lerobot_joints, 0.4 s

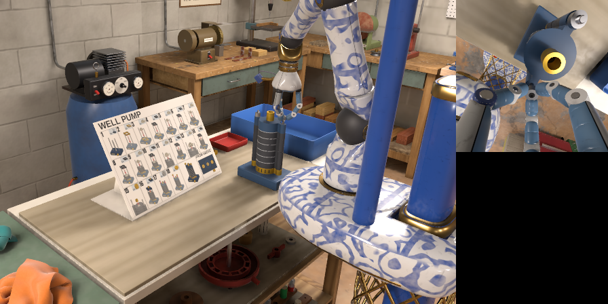R joints -65 17 -93 126 20 56 49, 363 -107 261, 0 0 -100, 1 -100 0, 13, tips 0 -14 146, 12 7 146, -13 7 145. Torso joints 579. Base. Camera -424 1081 737, 60 -70 -40, -75 -66 4
{"j1.pos": -64.5, "j2.pos": 17.0, "j3.pos": -93.2, "j4.pos": 126.1, "j5.pos": 20.3, "j6.pos": 56.5, "j7.pos": 49.3, "grip.pos": 9, "thumb_x.pos": 0.0, "thumb_y.pos": -14.2, "thumb_z.pos": 145.8, "index_x.pos": 12.2, "index_y.pos": 6.9, "index_z.pos": 145.5, "middle_x.pos": -13.0, "middle_y.pos": 7.0, "middle_z.pos": 145.4, "t1.pos": 578.7, "forward.pos": 0.0, "left.pos": 0.0, "turn_left.pos": 0.0}

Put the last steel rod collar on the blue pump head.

{"j1.pos": -62.6, "j2.pos": 17.1, "j3.pos": -91.0, "j4.pos": 126.8, "j5.pos": 20.8, "j6.pos": 55.1, "j7.pos": 48.9, "grip.pos": 0, "thumb_x.pos": 0.0, "thumb_y.pos": -7.9, "thumb_z.pos": 142.7, "index_x.pos": 4.0, "index_y.pos": 1.3, "index_z.pos": 141.2, "middle_x.pos": -4.9, "middle_y.pos": 2.3, "middle_z.pos": 141.3, "t1.pos": 578.7, "forward.pos": 0.0, "left.pos": 0.0, "turn_left.pos": 0.0}
